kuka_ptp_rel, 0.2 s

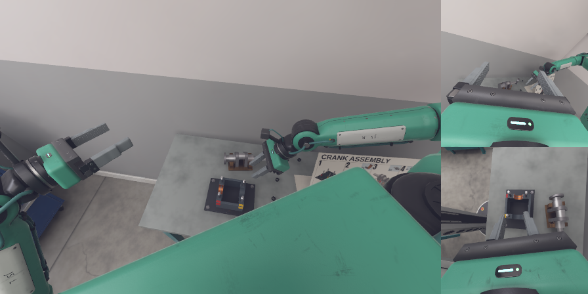R joints 80 83 -115 135 -99 35 -25, 364 -257 261, 15 55 -82, 95 -32 -4, 40. L joints 11 22 -3 143 -110 67 1, 444 96 518, 47 -88 -12, -83 -48 27, 110. Torso joints 923. Base. Head -22 54. Camera 121 -29 824, 54 -22 -81, -37 -93 0

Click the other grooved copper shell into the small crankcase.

R: PTP_REL {A1 -0.29, A2 1.76, A3 0.31, A4 -0.75, A5 7.08, A6 1.00, A7 -13.47}
L: PTP_REL {A1 0.01, A2 0.01, A3 0.01, A4 -0.11, A5 0.06, A6 -0.02, A7 -0.07}
